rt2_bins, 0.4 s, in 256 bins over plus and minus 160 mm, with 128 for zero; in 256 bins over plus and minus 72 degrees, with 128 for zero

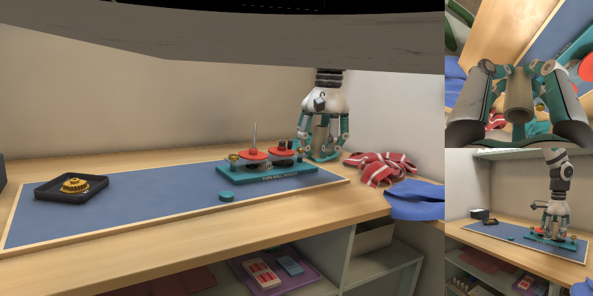R 609 -108 111, 0 0 -100, 100 9 0, 35, tips 0 -25 147, 25 -8 146, 15 21 146, -15 21 147, -24 -8 147. Camera -28 181 289, 96 -8 -27, -7 -100 5

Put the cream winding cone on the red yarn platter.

0 155 180 171 128 128 128 223 128 128 128 128 128 128 128 128 128 128 128 128 128 128 128
